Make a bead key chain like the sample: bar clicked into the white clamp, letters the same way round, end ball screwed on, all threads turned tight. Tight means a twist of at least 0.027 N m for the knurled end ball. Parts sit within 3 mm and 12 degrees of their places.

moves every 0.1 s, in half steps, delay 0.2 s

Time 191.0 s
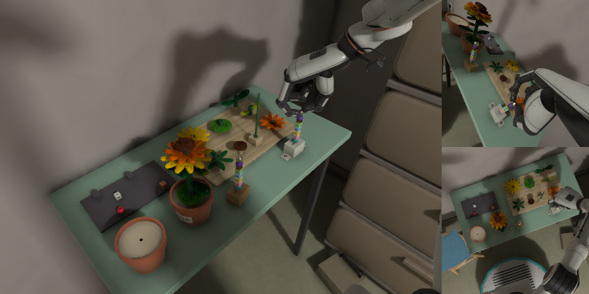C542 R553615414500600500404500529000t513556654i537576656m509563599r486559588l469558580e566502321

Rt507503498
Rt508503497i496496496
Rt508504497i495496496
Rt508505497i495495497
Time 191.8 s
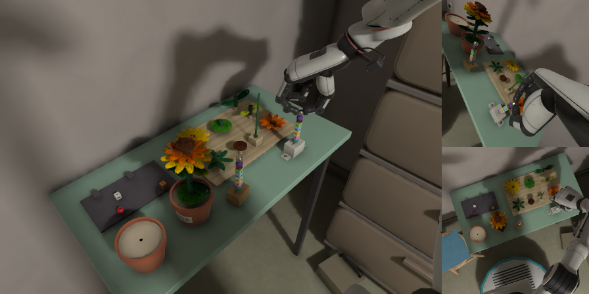C542 R553615414500600500404500529000t522552655i527580657m509563599r486559588l469558580e566502321

Rt501494500i499505500
Rt500495500i501505500
Rt494498500i505502500
Rt489503500i510498500
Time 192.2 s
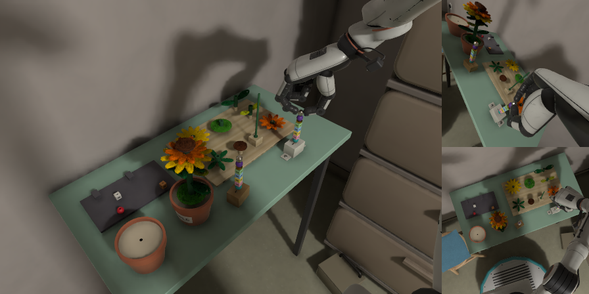C542 R553616414500600500404500529003t525548655i525583657m509563599r486559588l469558580e566502321

Rt487506500i511495500
Rt492506500i508494500
Rt499506499i502494499
Rt504508499i496492498
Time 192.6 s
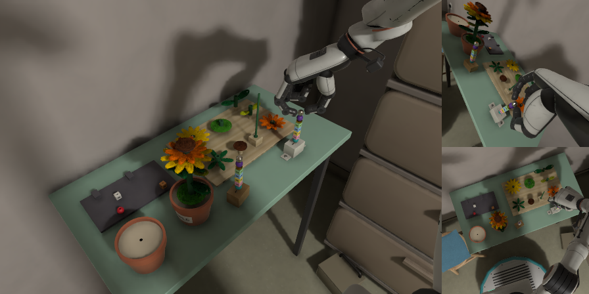C542 R553615414500600500404500529002t514549655i536583657m509563599r486559588l469558580e566502321

Rt506508498i494492497
Rt506505499
Rt506503499i496495498
Rt507503498i496496497
